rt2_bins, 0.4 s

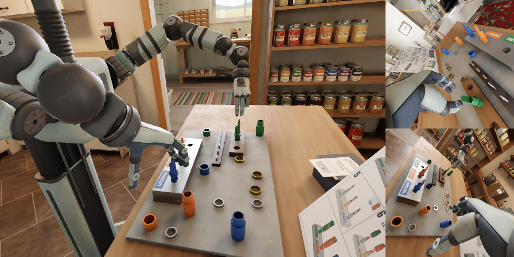R 435 -271 216, -1 0 -100, 57 82 -1, 81, tips 13 -10 103, 18 89 104, 3 90 105, -11 90 102. L 568 177 152, -1 0 -100, -16 99 0, 27, tips 13 -20 104, 20 -59 106, 5 -59 106, -8 -33 55. Base. Camera 589 -563 460, -23 86 -45, 97 22 -8

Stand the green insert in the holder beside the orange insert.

0 128 128 128 128 128 128 0 128 128 128 128 128 128 128 128 128 128 128 128 128 129 121 128 128 128 171 128 128 128 128 128 128 128 128 128 128 128 128 128 128 128
